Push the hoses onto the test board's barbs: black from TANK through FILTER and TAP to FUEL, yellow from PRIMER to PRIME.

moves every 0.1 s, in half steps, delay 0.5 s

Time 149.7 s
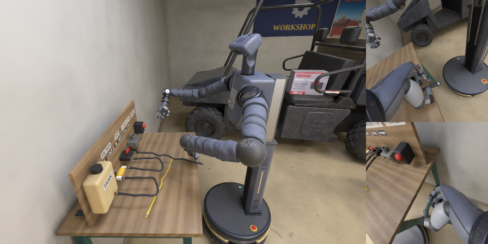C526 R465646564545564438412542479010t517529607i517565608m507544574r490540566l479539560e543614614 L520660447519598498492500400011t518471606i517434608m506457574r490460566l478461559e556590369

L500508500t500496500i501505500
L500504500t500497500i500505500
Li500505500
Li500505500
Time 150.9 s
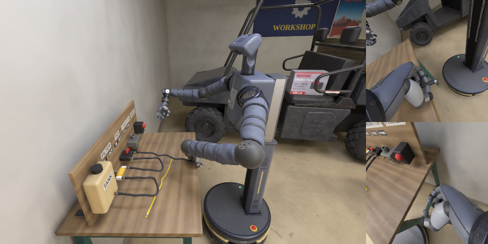C526 R465646564545564438412542479010t517529607i517565608m507544574r490540566l479539560e543614614 L520667447519598498492500400000t518466607i519444609m506457574r490460566l478461559e556593370

L497478514501490494500t501487493i503514491m500500497r500500497l501499498
L494472527500482490500m500500497l500500498
L491470543499470485500i503514491m500500497r500500497l500500498
L489472555500460482500t501484491i503516489m500500497l500500498
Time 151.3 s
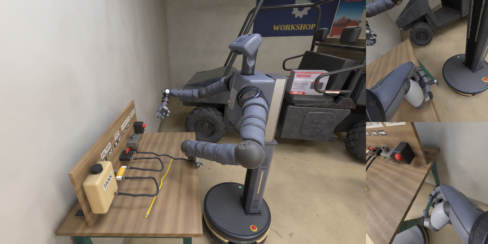C526 R465646564545564438412542479010t517529607i517565608m507544574r490540566l479539560e543614614 L520667447519598498492500400000t518464606i519445608m506456572r490460564l479461558e556593370

L487474563500454482500t502482489i504519487m500500497r500499497l500499498
L483476564499450484500t501484491i503516489m500500497r500499497l500499498
L481478563498446489500t502482489i504519487m500500497l500499498e477500512
L477478561497444493500t502479486i504521484m500499498r500499498l500499498e475498513
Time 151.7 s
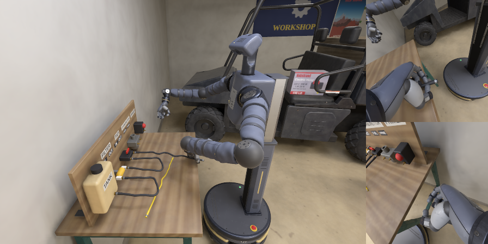C526 R466646564545564438412542479010t517529607i517565608m507544574r490540566l479539560e543614614 L520662451524597500502500400000t518464606i519445609m506456568r490460561l479460555e555592370

L474480558497444493500t502477484i505523482
L473482554495444493500t503475482i506525480r499499499
L468484547495444493500t503474481i506525479r499498499
L465486542495444495500
